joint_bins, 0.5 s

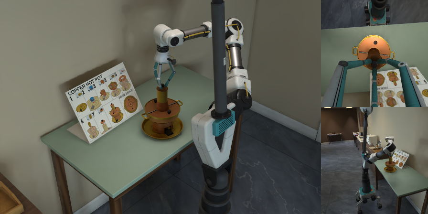R joints 144 40 -100 118 131 -91 21, 460 -104 281, 0 2 -100, 58 82 2, 21, tips 0 -17 199, 13 8 199, -15 9 199. Torso joints 249. Base. Camera -800 1259 1449, 56 -60 -58, -73 -68 0

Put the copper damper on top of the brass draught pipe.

132 126 132 120 134 121 126 72 128 117 129 138 134 128 119 133 128 128 128 128 128
